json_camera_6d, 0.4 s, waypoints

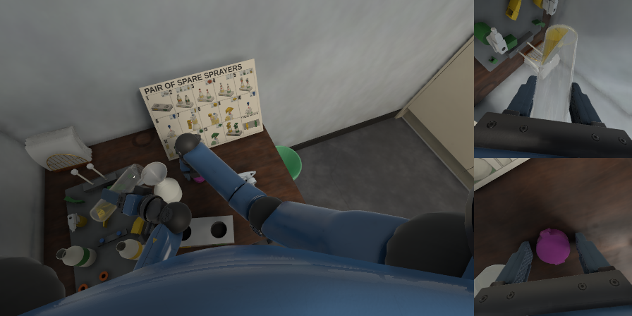R -148 66 887, 1 47 88, 99 -11 5, 70. L -346 105 653, -88 -18 43, -41 -16 -90, 52. Base. Camera 830, 0 -47 -88
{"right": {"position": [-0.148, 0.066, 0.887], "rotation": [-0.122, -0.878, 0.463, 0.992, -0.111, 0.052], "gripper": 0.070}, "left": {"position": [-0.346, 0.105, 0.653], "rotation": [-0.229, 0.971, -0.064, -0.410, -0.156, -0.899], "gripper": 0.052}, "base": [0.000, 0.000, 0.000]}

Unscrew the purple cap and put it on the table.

{"right": {"position": [-0.148, 0.036, 0.833], "rotation": [-0.123, -0.878, 0.463, 0.992, -0.111, 0.052], "gripper": 0.070}, "left": {"position": [-0.351, 0.094, 0.627], "rotation": [-0.314, 0.864, -0.394, -0.076, -0.436, -0.897], "gripper": 0.042}, "base": [0.000, 0.000, 0.000]}
